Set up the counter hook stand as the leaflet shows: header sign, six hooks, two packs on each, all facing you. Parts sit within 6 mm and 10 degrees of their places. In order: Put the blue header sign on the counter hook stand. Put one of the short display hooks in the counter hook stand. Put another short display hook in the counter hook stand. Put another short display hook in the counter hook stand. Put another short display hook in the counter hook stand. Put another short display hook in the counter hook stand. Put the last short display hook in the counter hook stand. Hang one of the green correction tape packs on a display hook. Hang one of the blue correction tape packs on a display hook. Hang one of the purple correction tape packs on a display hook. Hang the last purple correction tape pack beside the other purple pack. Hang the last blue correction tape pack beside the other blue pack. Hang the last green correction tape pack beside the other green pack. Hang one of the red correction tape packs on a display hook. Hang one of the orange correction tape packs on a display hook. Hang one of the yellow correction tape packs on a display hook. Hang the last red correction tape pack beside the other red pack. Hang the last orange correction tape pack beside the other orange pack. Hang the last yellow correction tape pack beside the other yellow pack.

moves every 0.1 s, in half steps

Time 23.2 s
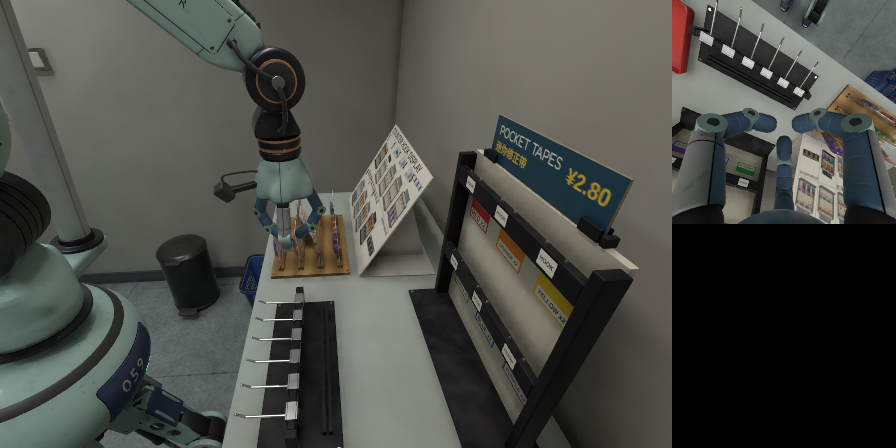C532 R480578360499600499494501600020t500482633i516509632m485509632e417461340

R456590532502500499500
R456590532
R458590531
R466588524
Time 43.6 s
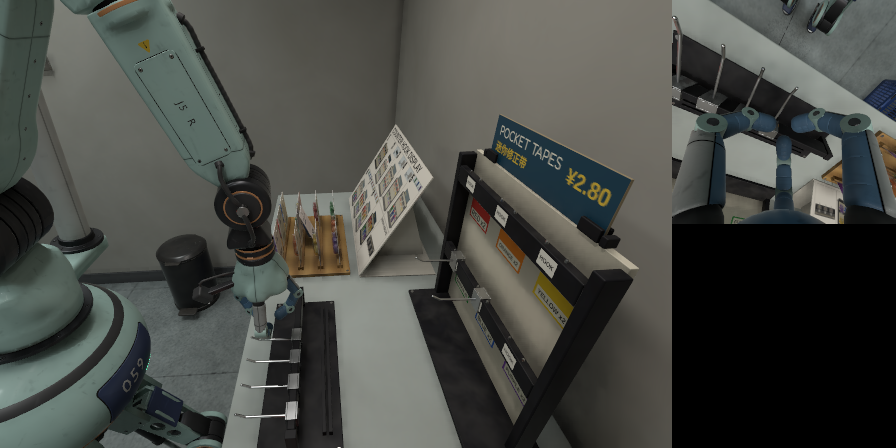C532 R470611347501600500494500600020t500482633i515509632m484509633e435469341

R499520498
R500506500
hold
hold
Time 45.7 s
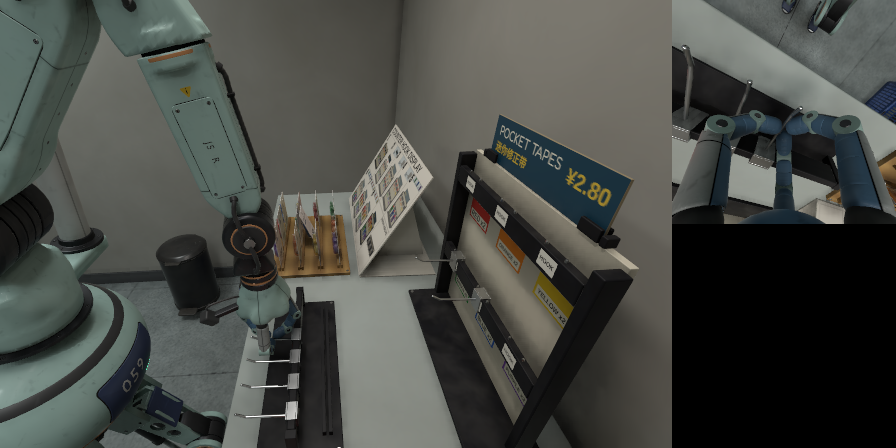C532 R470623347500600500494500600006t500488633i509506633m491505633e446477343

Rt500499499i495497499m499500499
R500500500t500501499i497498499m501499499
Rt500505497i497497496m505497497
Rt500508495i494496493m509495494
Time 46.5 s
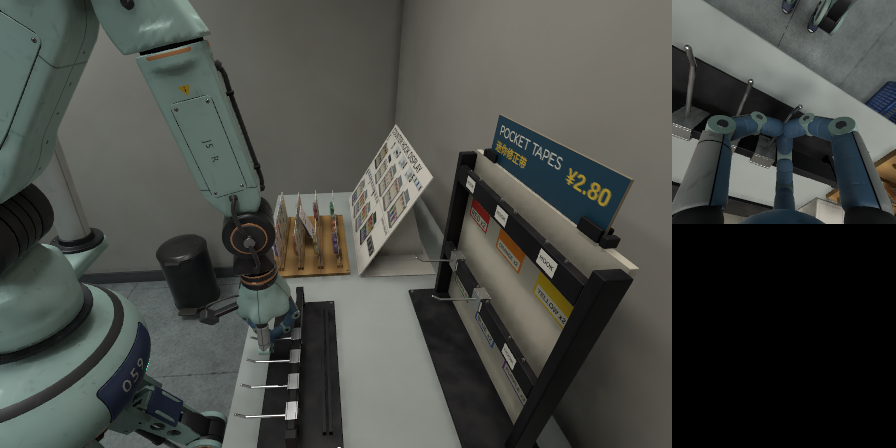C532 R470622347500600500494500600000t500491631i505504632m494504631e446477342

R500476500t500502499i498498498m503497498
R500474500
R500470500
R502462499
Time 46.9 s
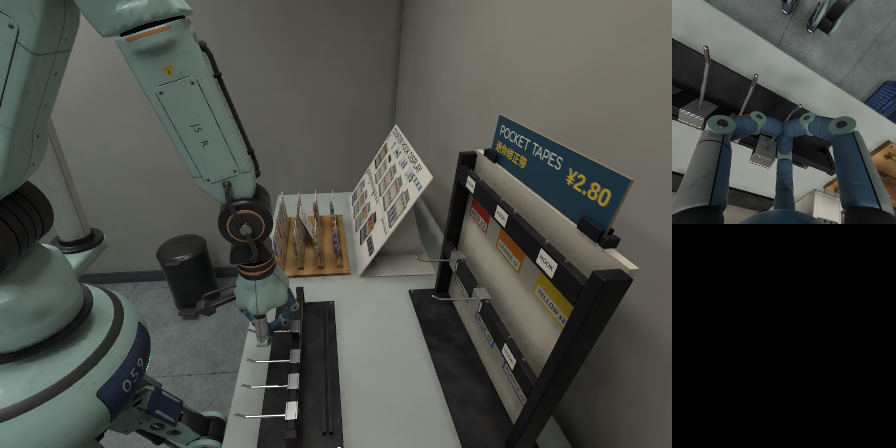C532 R470616347500600500494500600001t500490632i506504632m494504632e440473342

R508446495
R521436489
R545448474
R570464458
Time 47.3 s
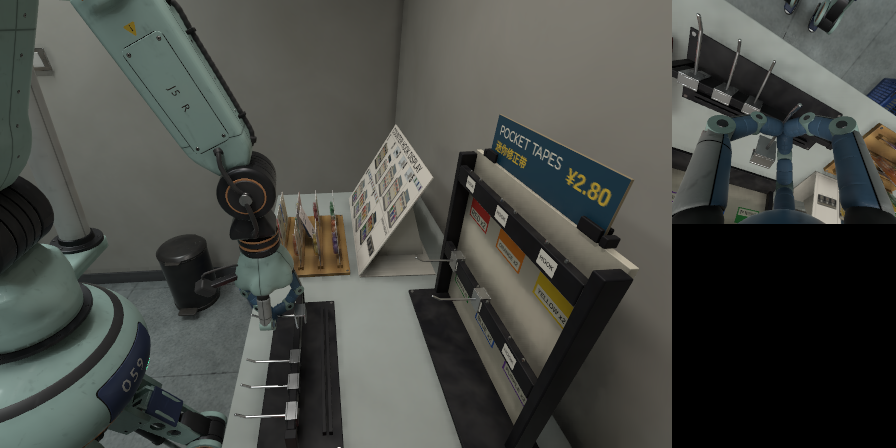C532 R473605345501600500494500600001t500490632i506504632m494504632e432467339

R585474447
R588476445
R591474445
R591474445
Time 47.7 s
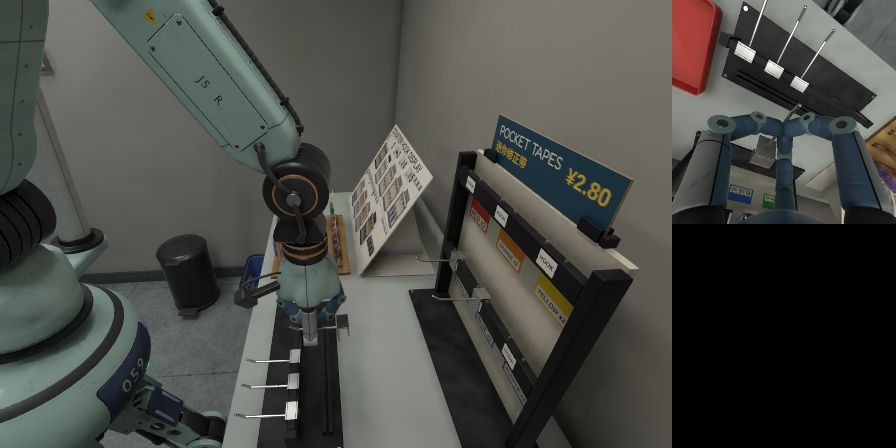C532 R494598332500600500494500600001t500490632i506504632m494504632e438471334

R590476448500498500500
R593478453
R594482462499500498500
R595486471
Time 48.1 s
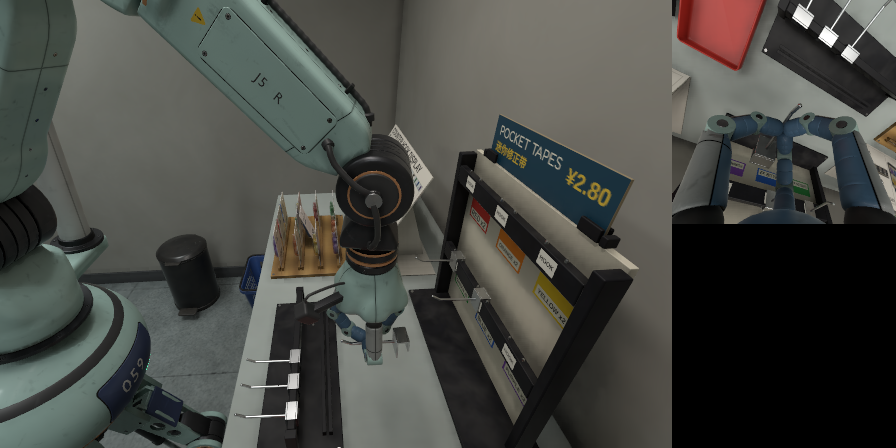C532 R514593322499600501493499600001t500490632i506504632m494504632e447478330

R594490481
R595494490
R591496497
R582498503
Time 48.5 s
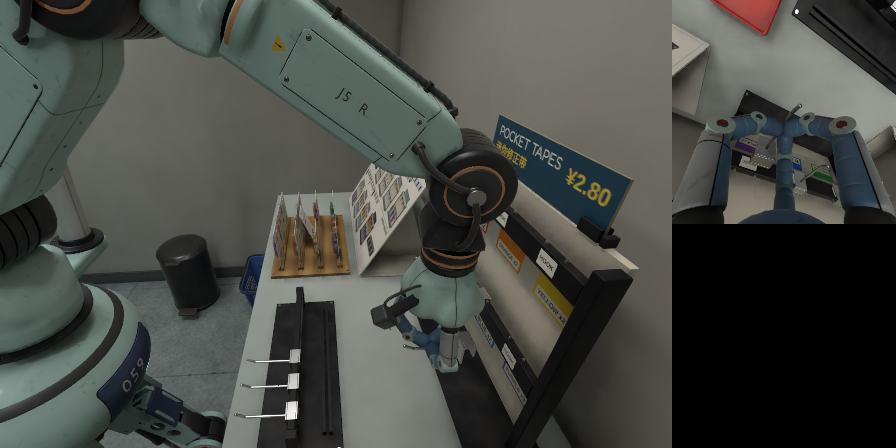C532 R535592319499600500493500600001t500490632i506504632m494504632e459489328

R564500504
R543502504
R521500503
hold
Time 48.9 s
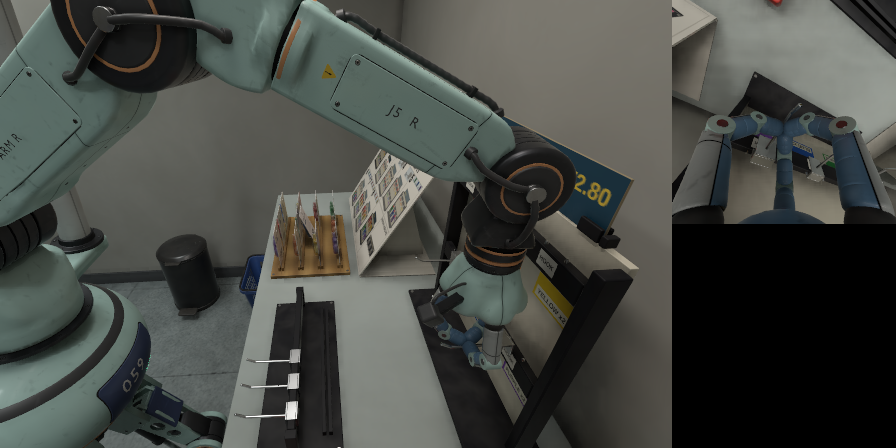C532 R545592319500600500493500600001t500490632i506504632m494504632e465497328

hold
hold
R507500500499500503500
R515500502499502506500
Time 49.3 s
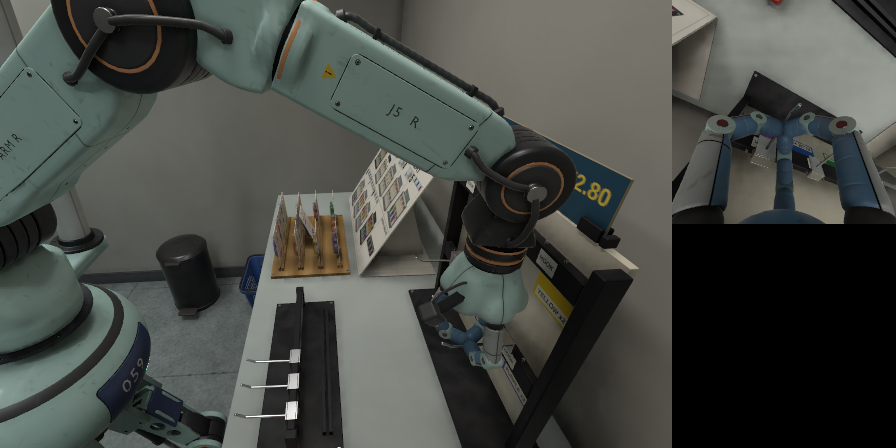C532 R545591319499600500493500600001t500490632i506504632m494504632e466498328

R520500502500502507500
R522500501501502509500
R520500502
R517502501
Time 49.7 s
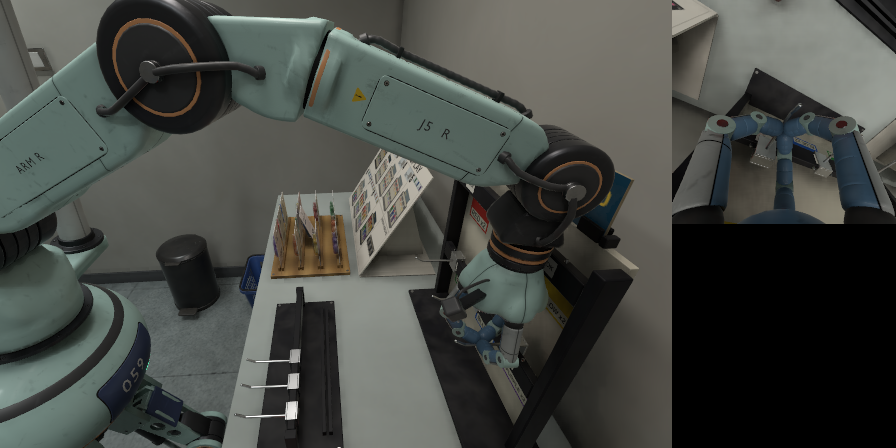C532 R550591320494600500495499600001t500490632i506504632m494504632e471506328

R510506501
R504512500
R503518501
R501520502i496497497
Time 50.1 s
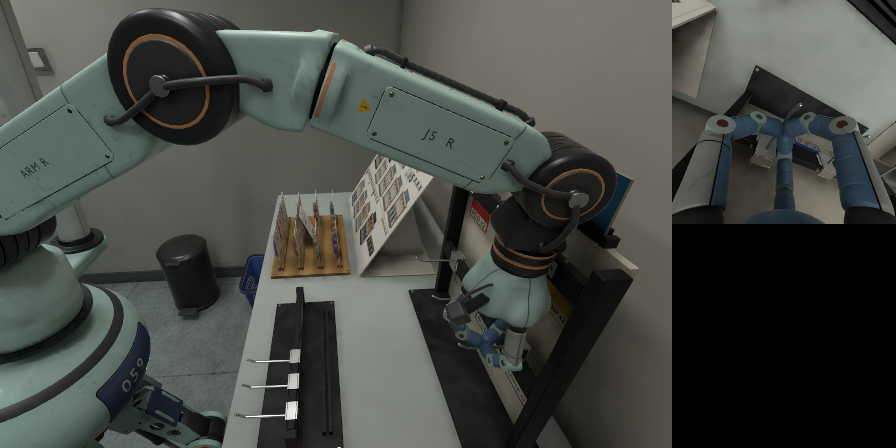C532 R551594320494600500495499600001t500490632i507504632m494504632e472508328

R498520501
R498518501
R500510500m503497497
Rt500503498i495497496m504497496
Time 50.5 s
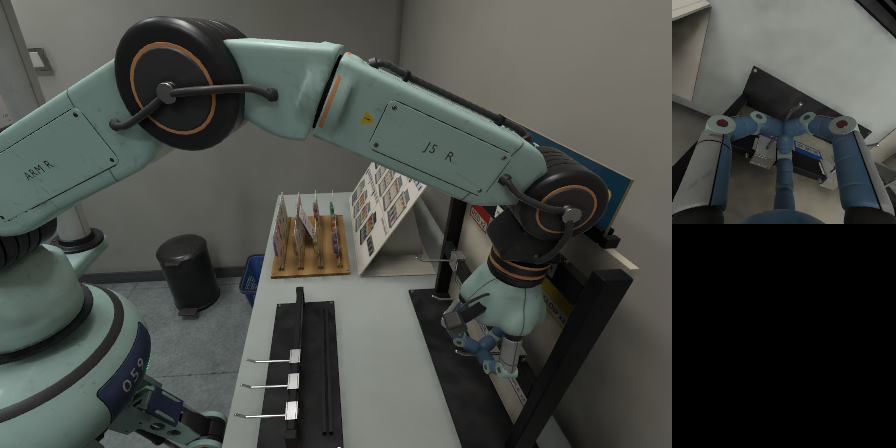C532 R551597320494600500495499600001t500490632i507504632m494504632e472509328

Rt500503499i496498497m503497498
hold
R500502500
Rt500500499i499499498m500499498
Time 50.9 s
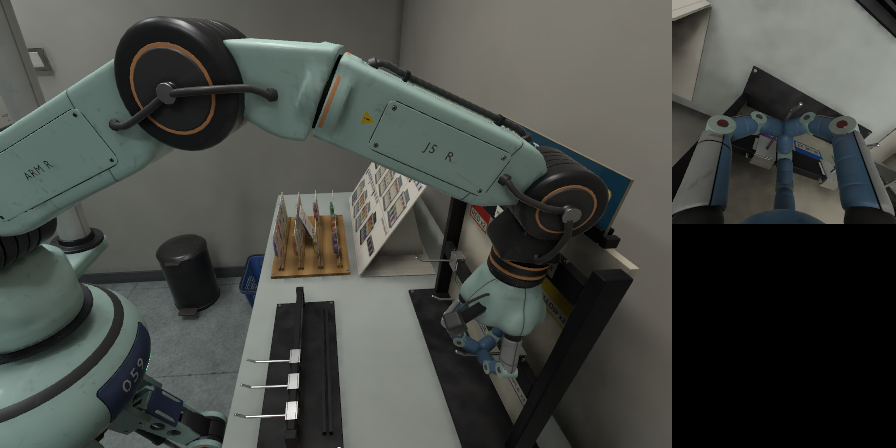C532 R551597320494600500495499600001t500490632i507504632m494505632e472509328

Rt500495500i505502500m494502500
R500500500t500492501i508505501m491504501
Rt500492501i508505501m491504501
hold
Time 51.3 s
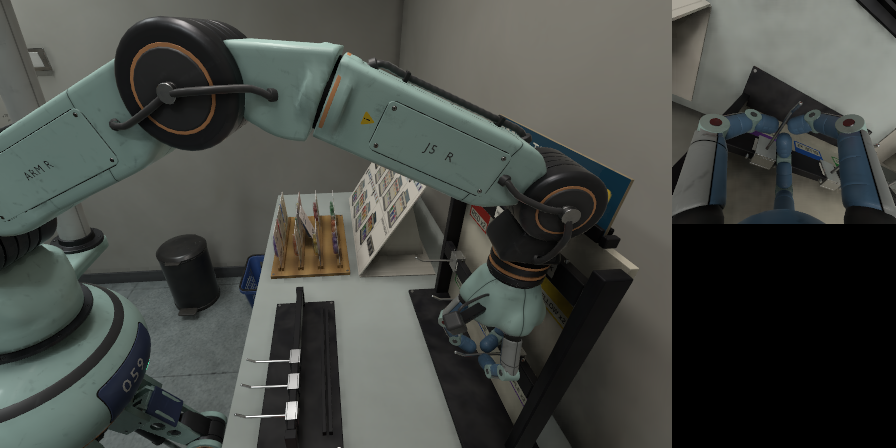C532 R551597320494600500495499600014t500483632i513508633m488507632e472509328

Rt500499500m496502501
hold
R500498500m496502502
R500488500
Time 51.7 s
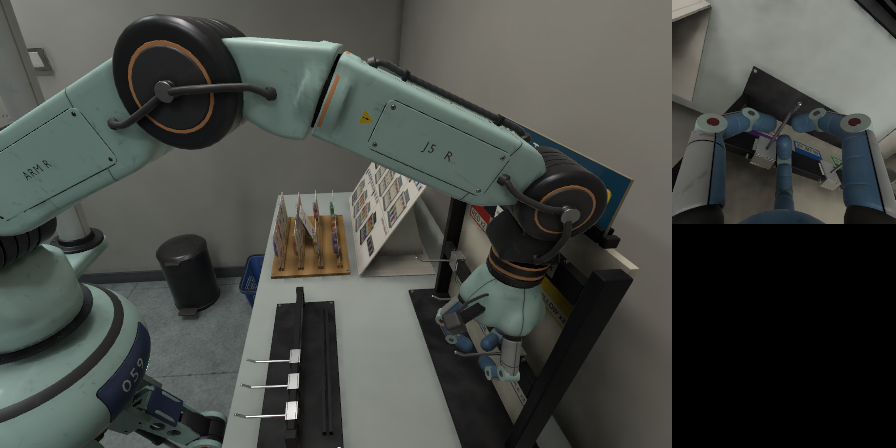C532 R551597320494600500495499600018t500482632i515509633m486508632e472509328

R494476499
R477470498
R457470496499500498500m501500500
R431480496500500496500
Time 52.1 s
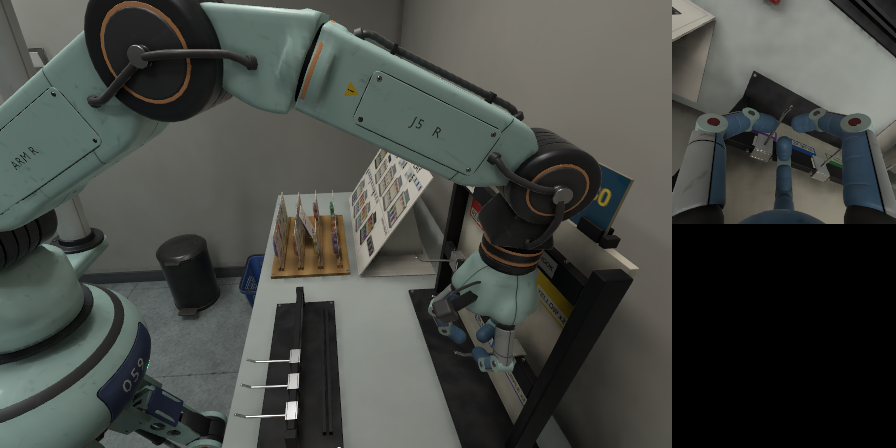C532 R546591319495600500495500600021t500482632i515509633m483510633e468501328

R409492494501498494500m501499499
R395498495501498494500
R391502500500498496500
R389508508
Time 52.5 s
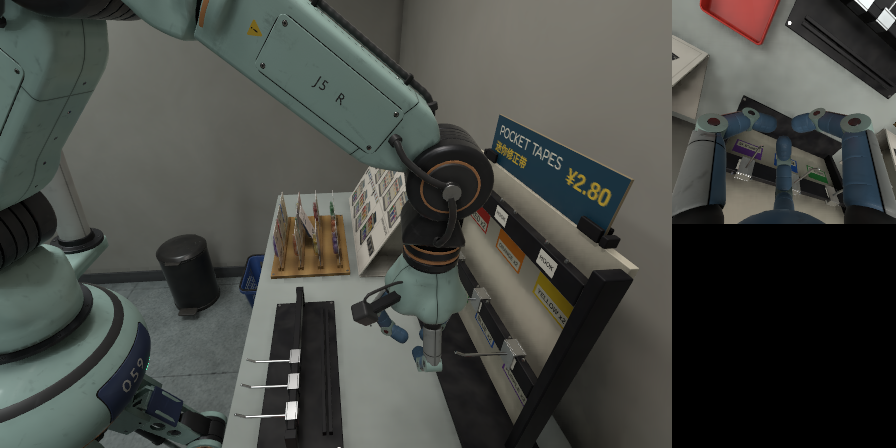C532 R524591319500600500493500600020t500482632i515509633m484509632e452482328

R392514516500500500500
R396522526
R397526532
R401528534
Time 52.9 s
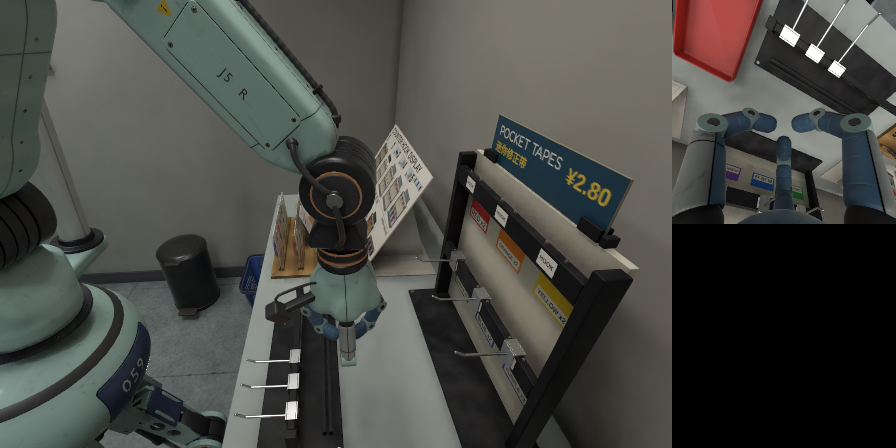C532 R504595323501600500493500600020t500482632i515509633m484509632e440472331

R399528535
R399528535
R404530535
R418540528
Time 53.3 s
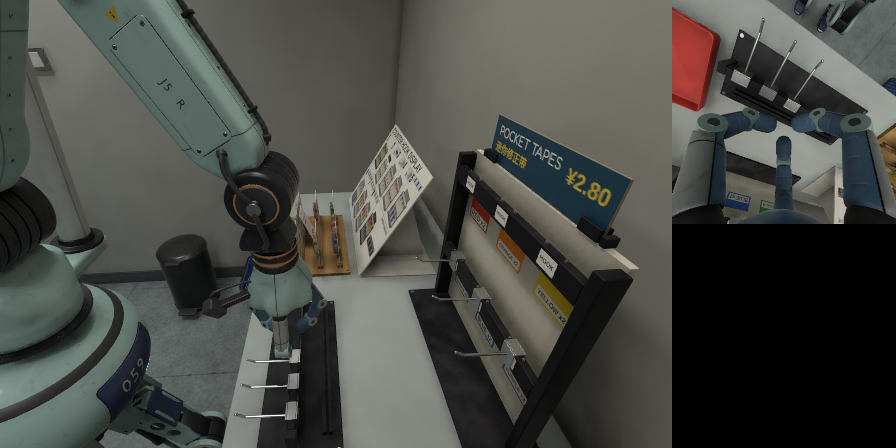C532 R480602332501600500493500600020t500482632i515509633m484509632e432467334

R437550521
R467546511
R489538505
R498520501
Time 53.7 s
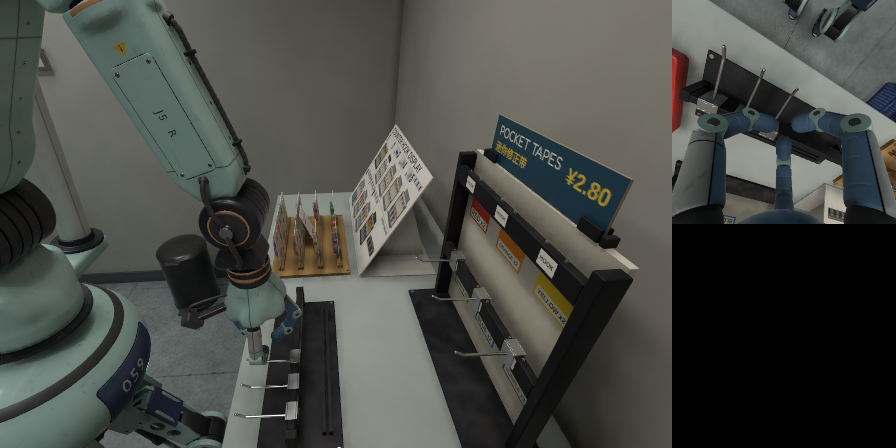C532 R471611335500600500493500600020t500482632i515509633m484509632e436470335

R500506500
hold
hold
R498514501
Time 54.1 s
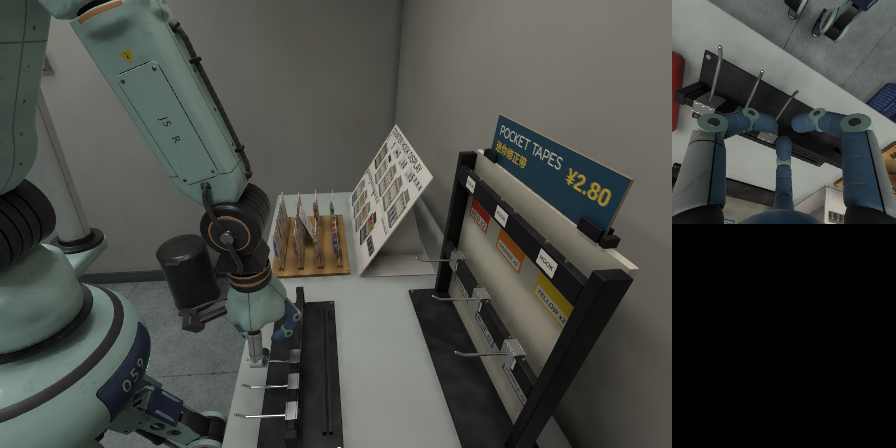C532 R471612335500600500493500600020t500482632i515509633m484509632e437470335

R498530501498500501500
R499538503
R499538503
R498534501
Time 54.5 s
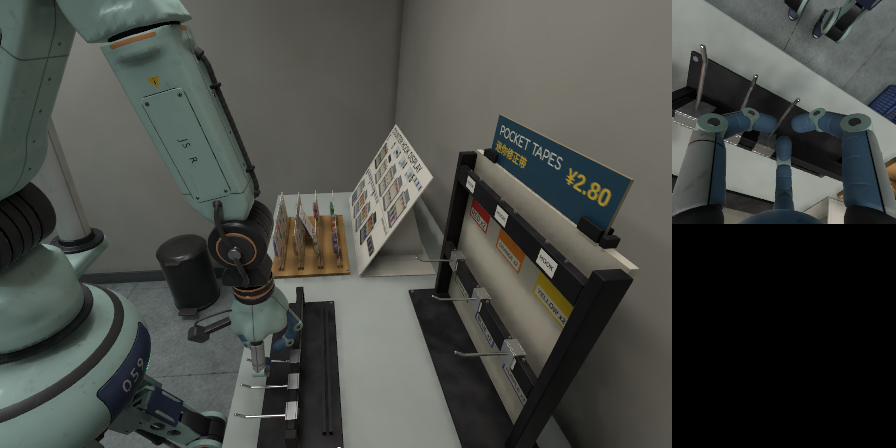C532 R471620336500600499493501600020t500482632i515509633m484509632e444475336

R500526500
R500514500
hold
Rm498500501
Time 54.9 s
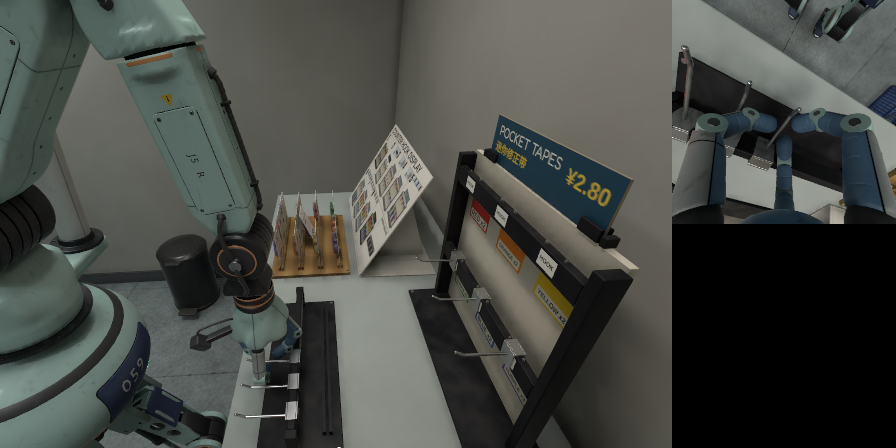C532 R470623336500600500493500600019t500482632i515509633m486509631e447477336

Rm498501502
Rt500505500i496497500m502498501
Rm503498501
Rt500505500i496497500
Rt500504500i495497500m504497500
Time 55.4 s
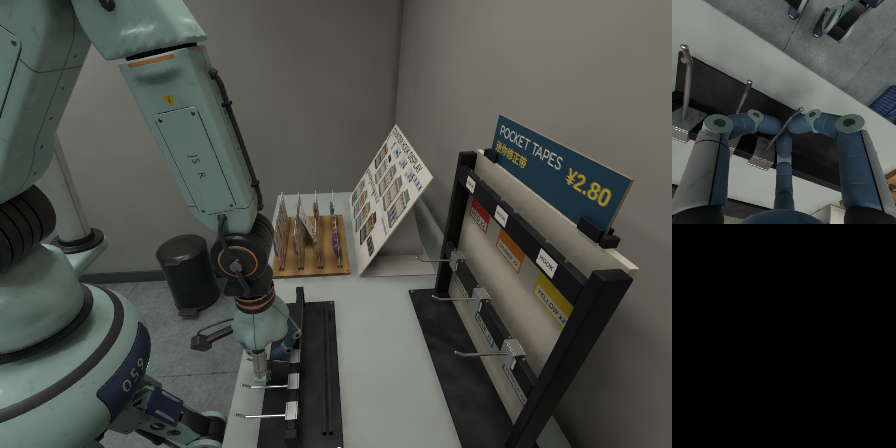C532 R471623336500600499493501600010t500487633i512507633m488507633e447477336

Rt500504500i495498500m504497500
Rt500499500i495497500m504497500
Ri495497499m500500499
Ri495496499m499500499
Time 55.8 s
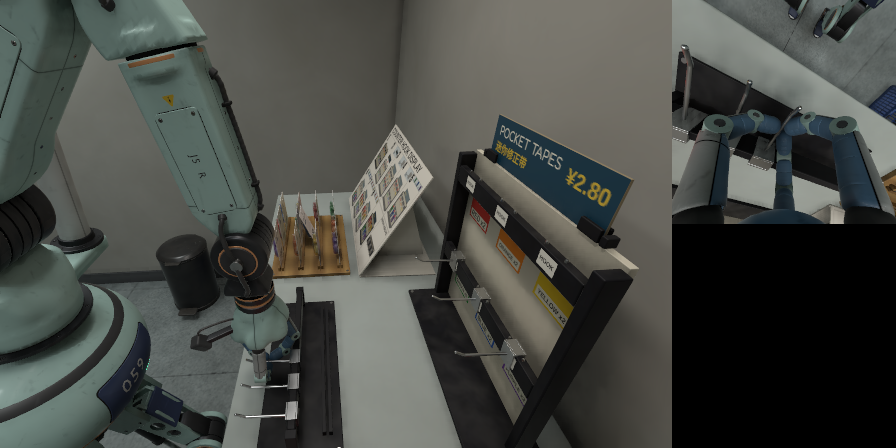C532 R471623336500600499493501600005t500487633i507505633m491505633e447477336

Rt500505497i497498497m504498497
Rt500509495i495496494m508495494
Rt500511494i492495492m512494492
R500492500m509494493
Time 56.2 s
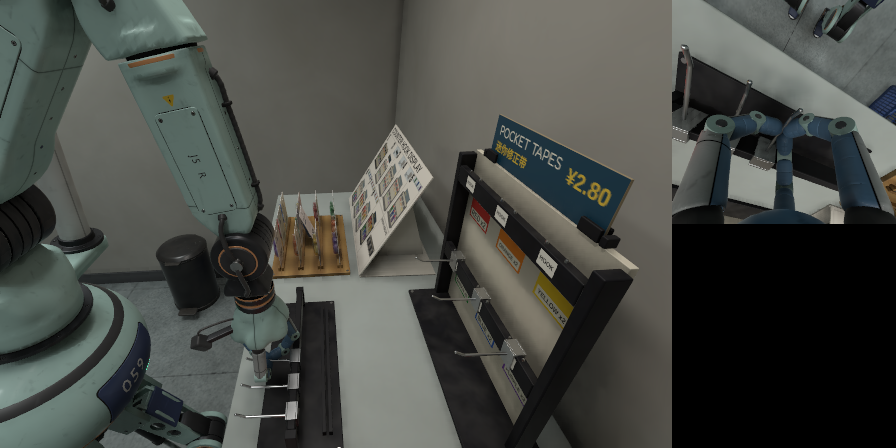C532 R471623336500600499493501600001t500490632i505504632m493505631e447477336

R500482500m508494494
R500478500i493494494
R500476500i491494492m509494493
R500474500t500504498i495496496m506496496
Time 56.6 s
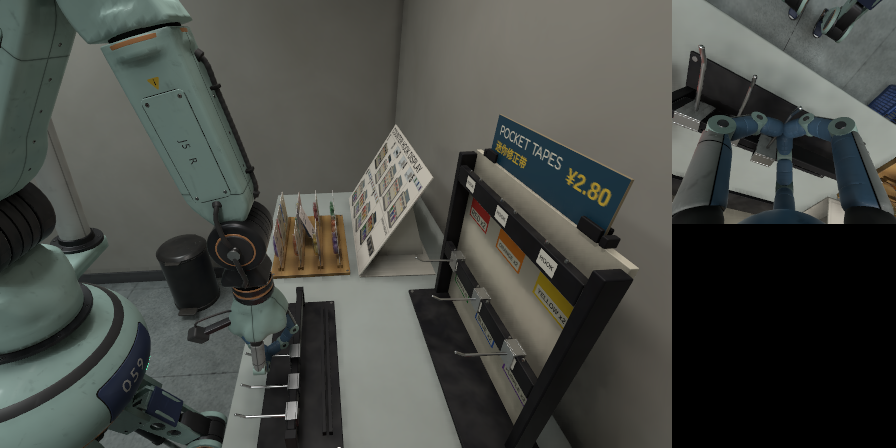C532 R471619336500600499493501600000t500491631i505504632m494505631e443474336

R500466500t500502499i498497498m503497498
R504446502
R510428508
R527424523
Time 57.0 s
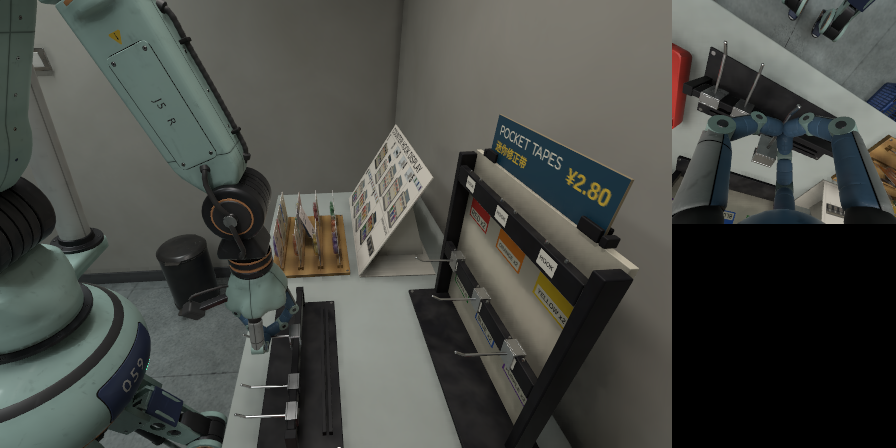C532 R472605337500600499493501600000t500490632i506504632m494505632e433468336

R545424538
R555426543
R559426545
R558428546
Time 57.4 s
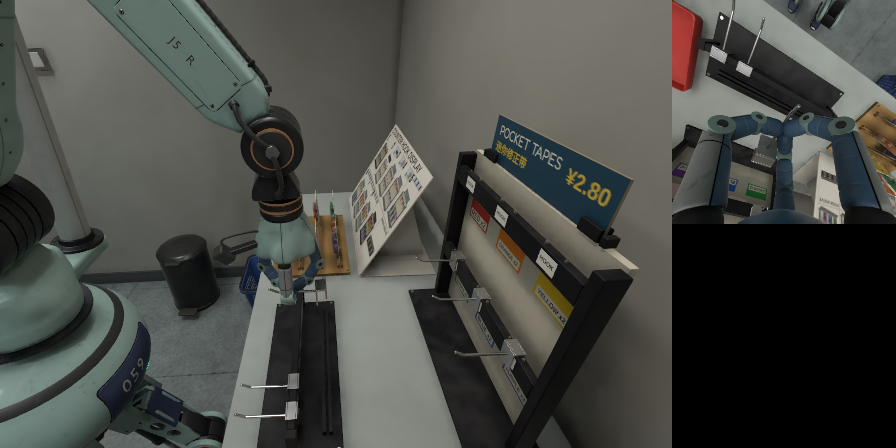C532 R484589346500600499493501600000t500490632i506504632m494505632e426464338

R559428548502500499500
R558428546
R559428548
R558430546
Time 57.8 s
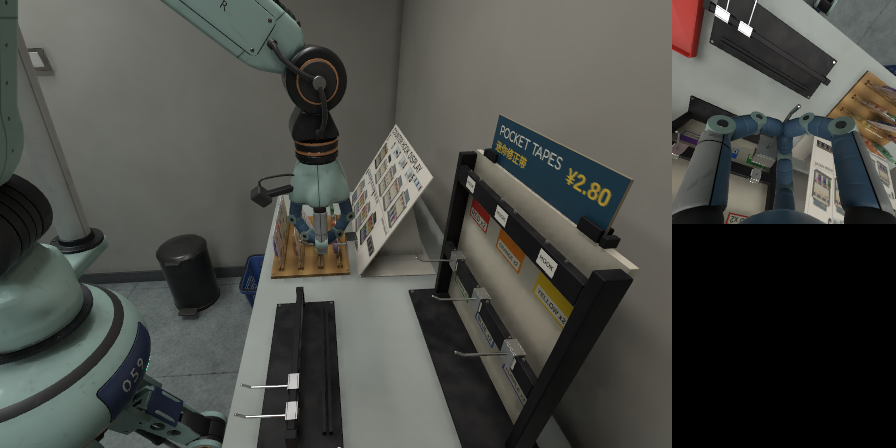C532 R497573357500600499493501600001t500490632i506504632m494505632e425464340

R559430545
R561432544
R566438541
R573448537
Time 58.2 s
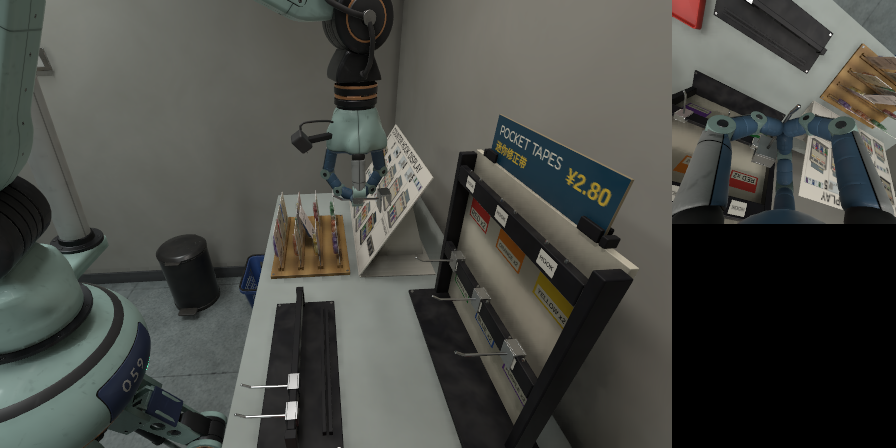C532 R511558366500600500493500600001t500490632i506504632m494505632e431467344

R577458529502500499500
R583466523
R584476518
R583484512
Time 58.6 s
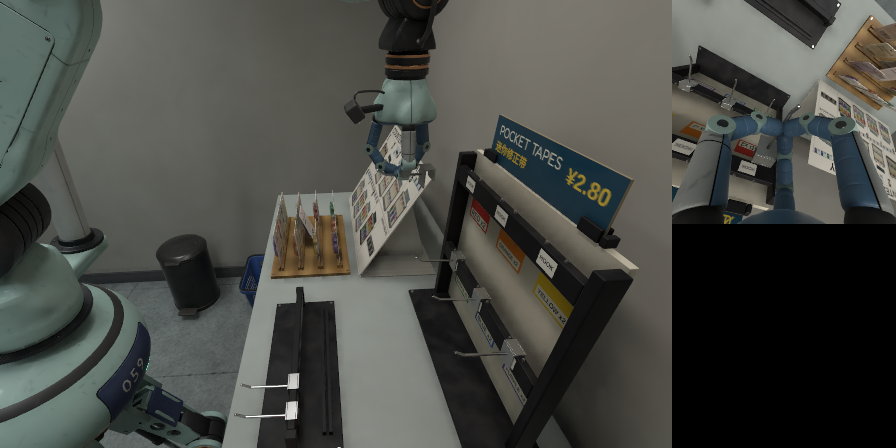C532 R529551370500600500493500600001t500490632i506504632m494505632e445477348

R578492508
R560496505
R539498502
R519500500
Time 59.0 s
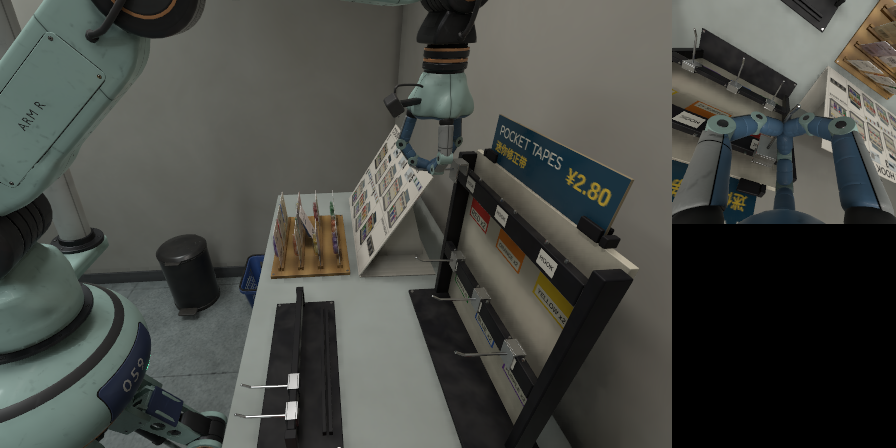C532 R540550371500600500493500600001t500490632i506504632m494505632e456488350

hold
hold
hold
R510500501500504500500
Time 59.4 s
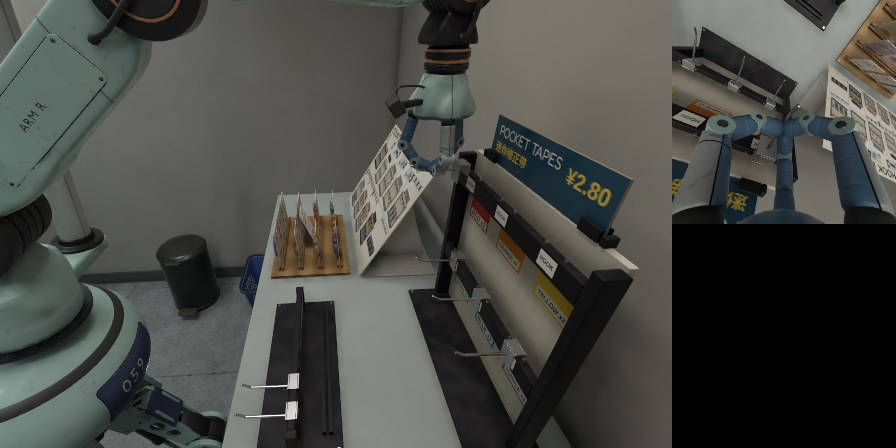C532 R541550371500600500493500600001t500490632i506504632m494505632e457488350

R521500503501506502500
R525502503502506503500
R525502503502506503500
R522502501
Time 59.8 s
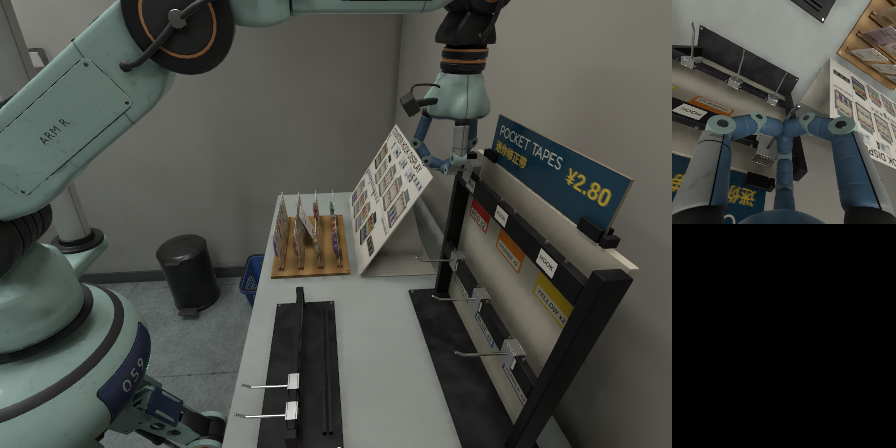C532 R546550372498600502498498600001t500490632i506504632m494505632e463496351

R517502501500502500500
R510506501
R506512501
R503516501
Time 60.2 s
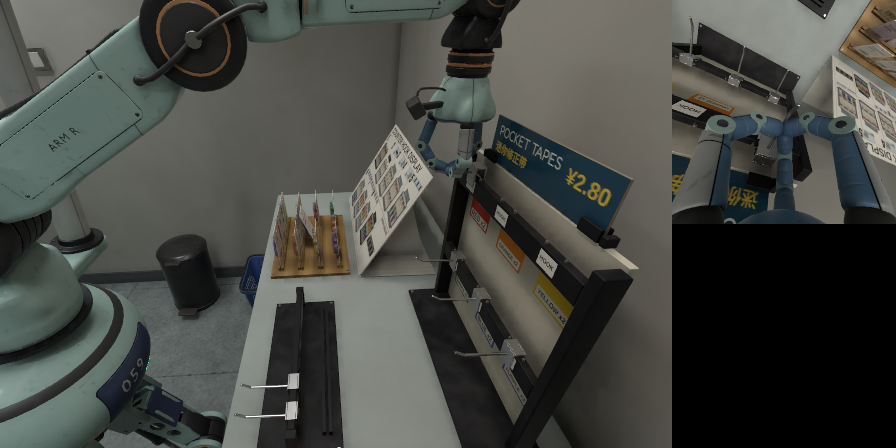C532 R548552372498600501499499600001t500490632i506504632m494505632e466501352

R500520500t500503498i496497496m503497497
R500520500
R498518501t500504498i494496495m505496496
hold
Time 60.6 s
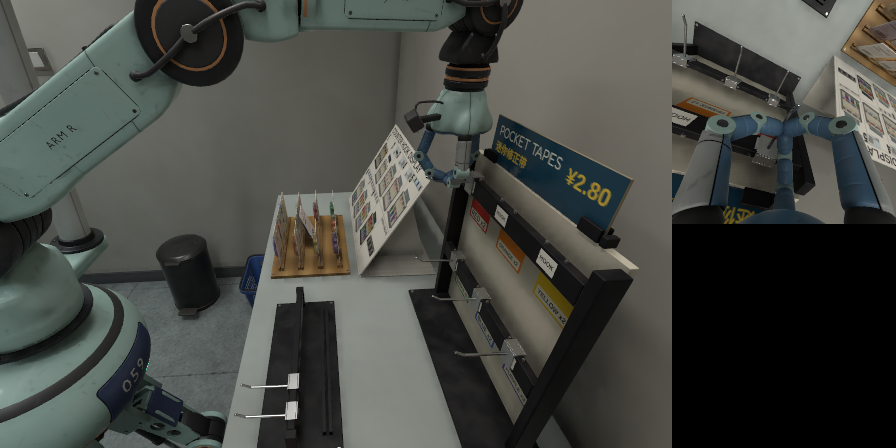C532 R548556372498600501499499600001t500490632i506504632m494505632e465499352

Rt500505497i493496494m506495495
Rt500506496i492495493m507495494
R500502500
Rt500507496i491495493m508494493
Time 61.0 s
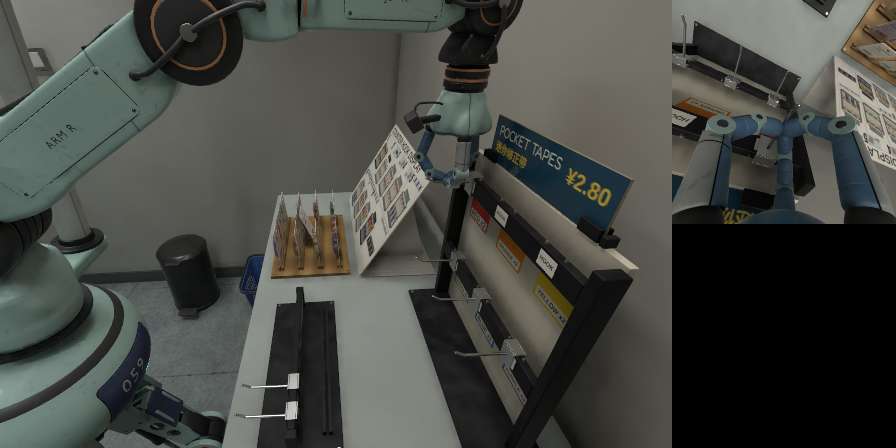C532 R548556372498600501499499600000t500490632i506504632m494505632e465499352

Rt500503498i496497496m504497496
Rt500497500i503502499m496501499
Rt500492501i509505501m491504501
Rt500491501i509505501m490504501
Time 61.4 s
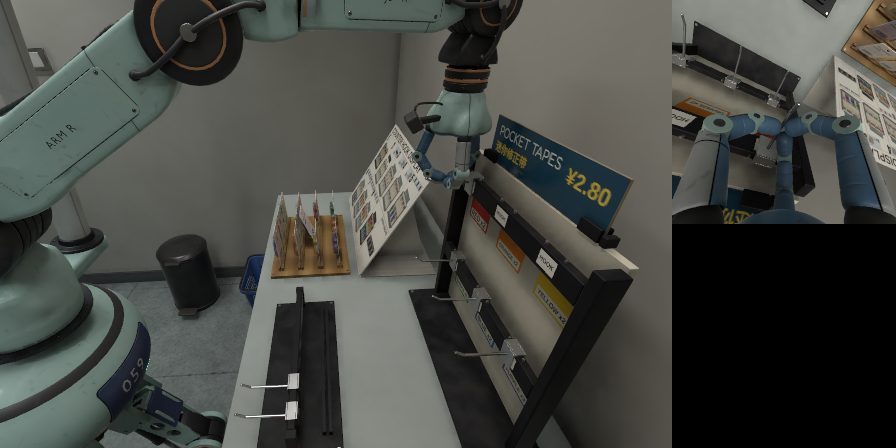C532 R548556372498600501499499600010t500486632i510506632m489507631e465499352

Rt500493501m492504502
Rt500498501m497502501
Rm497501501
R500498500
R500488500m497501501
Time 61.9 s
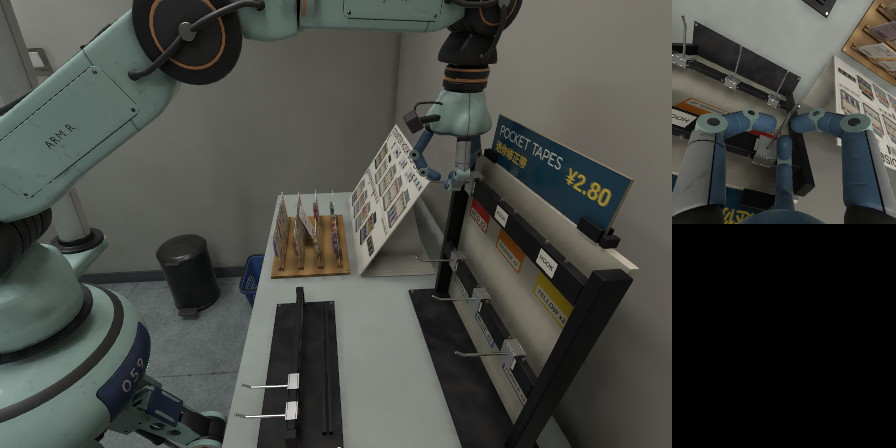C532 R548556372499600501499498600019t500482633i515509633m486509632e465499352

R496476500t500500499
R480470498
R463470497500498500500m501500500
R437478494499496498500
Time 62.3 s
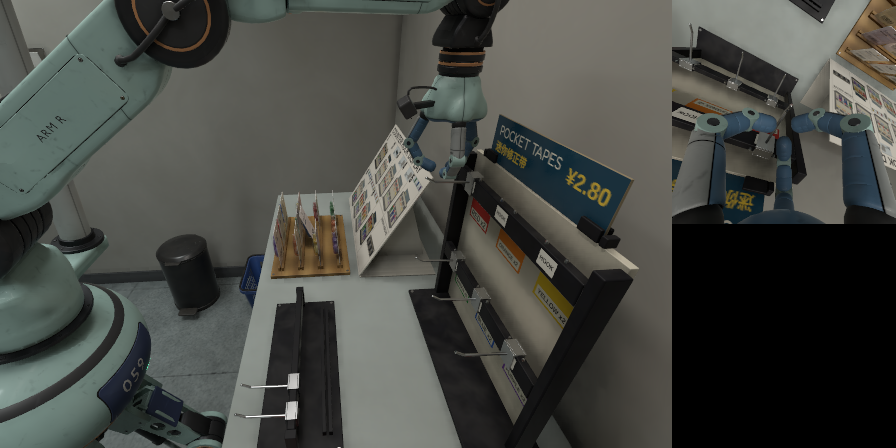C532 R544550372499600501498498600020t500482632i515509633m483509633e460493351

R415492492499496498500
R401500489499496498500
R398508481499496498500
R405524470498496501500
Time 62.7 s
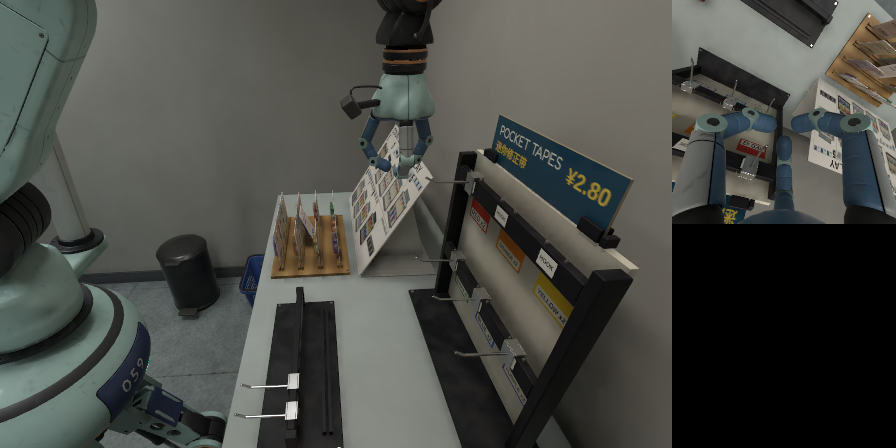C532 R523550369501600501495499600019t500482632i515509633m485509632e441474347

R413540460498496501500
R427554451
R435562446
R442566442
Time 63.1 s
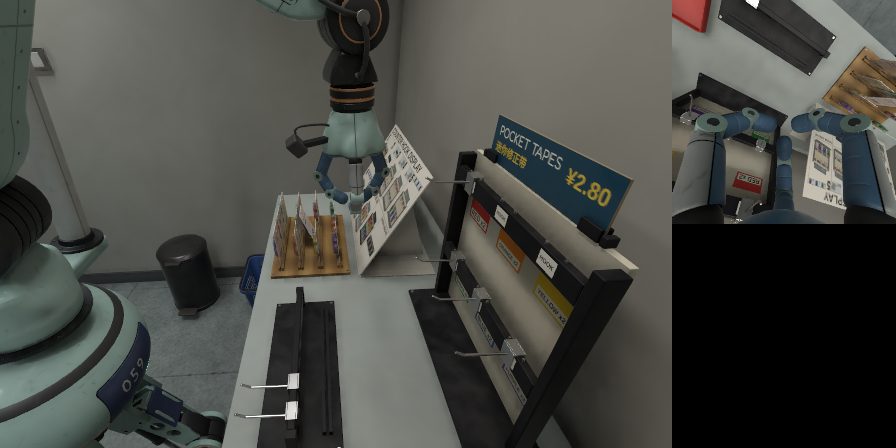C532 R506561360501600500493500600019t500482632i515509633m485509632e428466341

R444568441
R445568443
R445568443
R447568441
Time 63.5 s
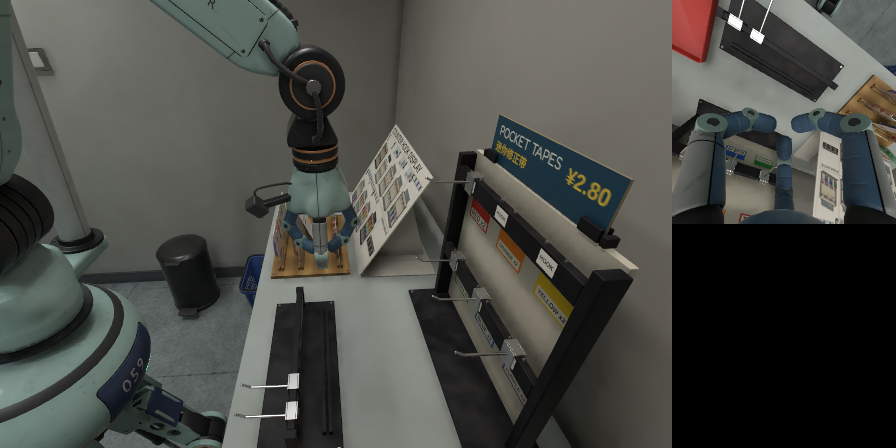C532 R494577347501600500493500600019t500482632i515509633m485509632e424464338

R444570441
R445568443
R445566443
R444568441
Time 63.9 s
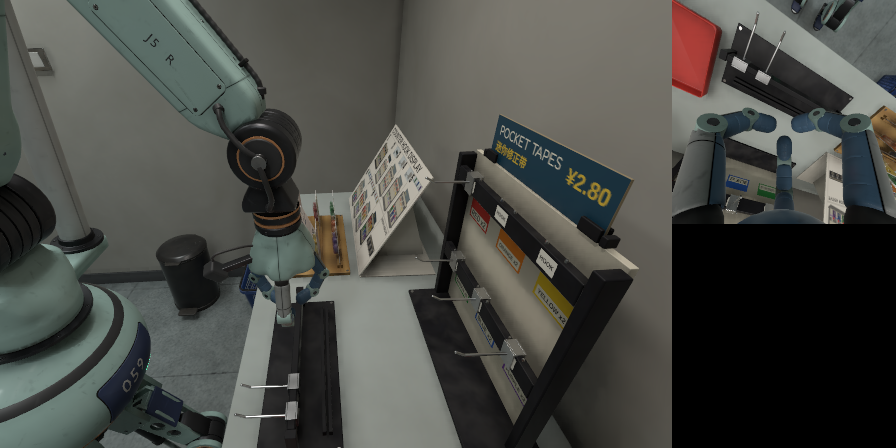C532 R482592334501600501493499600019t500482632i515509633m485509632e425464335

R446570444
R458572456
R471570469498500501500
R485556484
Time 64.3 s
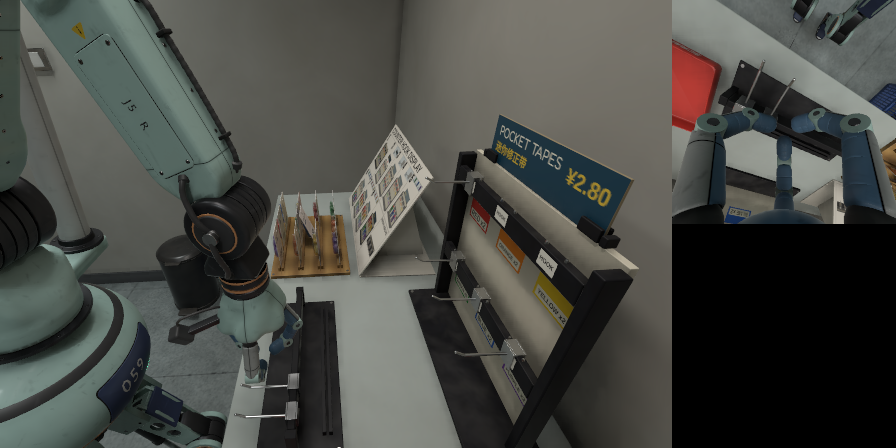C532 R472607325500600500493500600019t500482632i515509633m485509632e433468331

R494538494
R497520499
hold
R500500500
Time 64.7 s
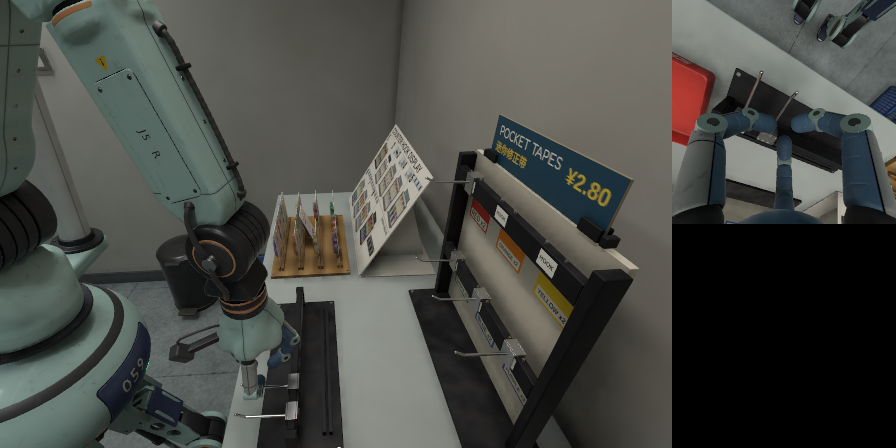C532 R471613324500600500493500600019t500482632i515509633m485509632e438471330

hold
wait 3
R503500501
hold
hold
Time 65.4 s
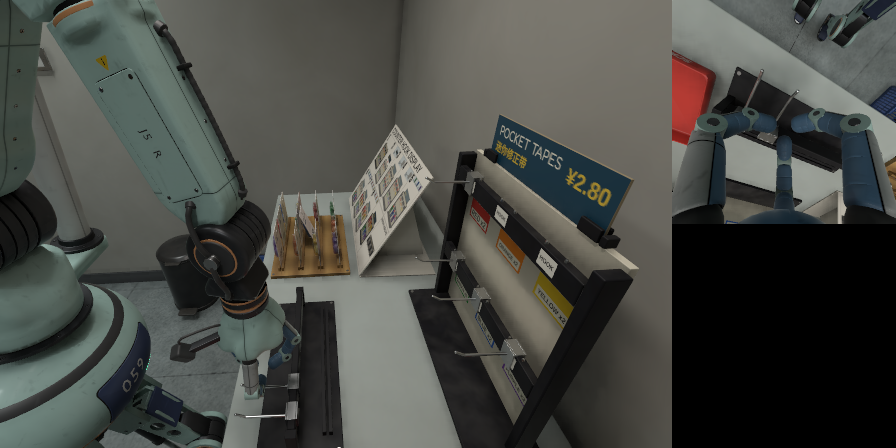C532 R472613324500600500493500600019t500482632i515509633m485509632e438471330

hold
R498514501
R498528501
R499536503
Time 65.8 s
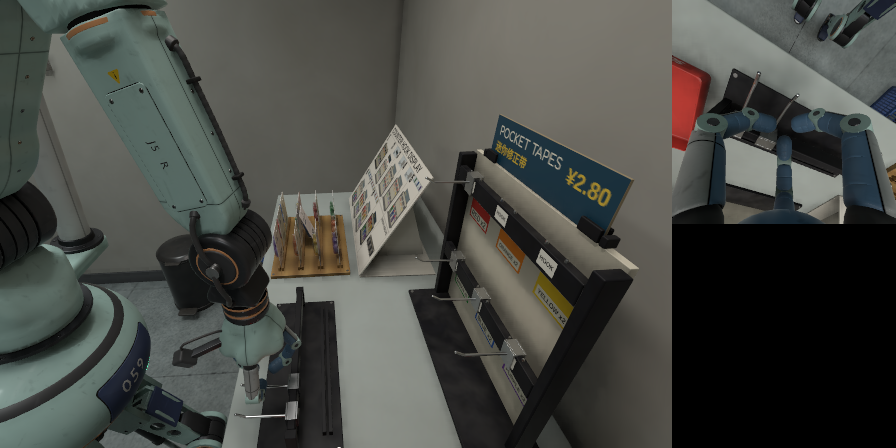C532 R472617324500600500494500600019t500482632i515509633m485509632e441473330

R499536503
R498532501
R497526499
R500514500
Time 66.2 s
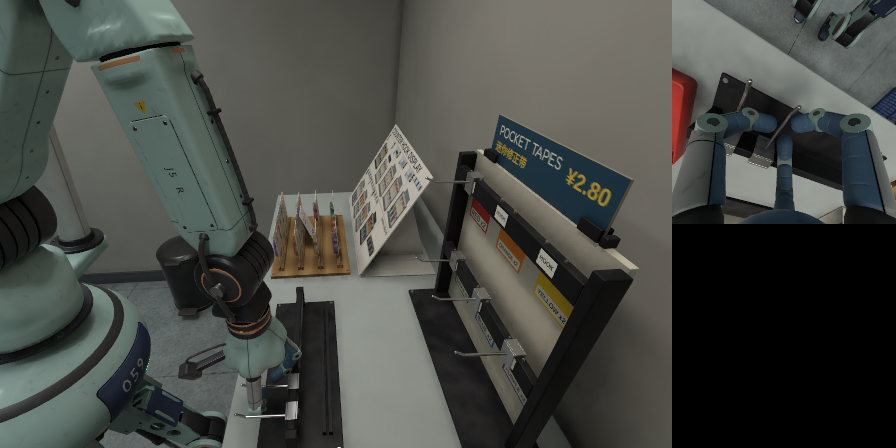C532 R471623324500600500493500600019t500482632i515509633m486509632e447477329

R500504500
Rm498500501
Rm497500501
Rt500505500i496497500m502497501
Rm503497501
Ri496497500
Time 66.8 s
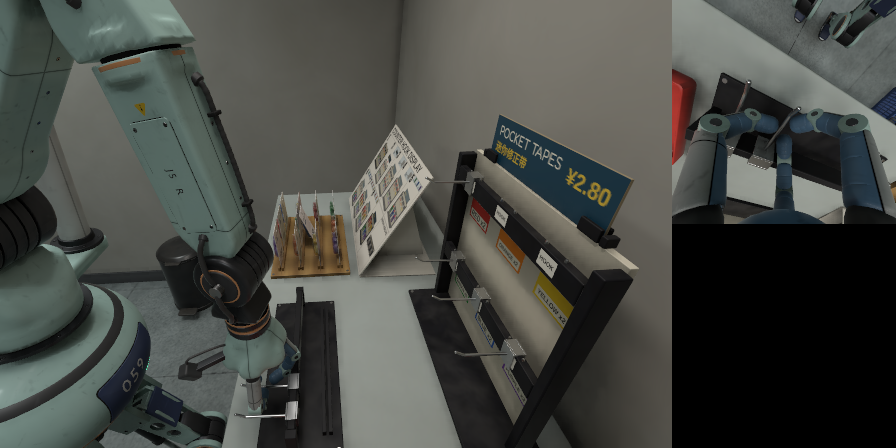C532 R471623324500600500493500600015t500484632i514508633m487508632e447478329

Rt500504500i495498500m505497500
Rt500504501i495498500m505497500
Rt500499501i495498500m505497500
Rt500498500i495497500m500500499
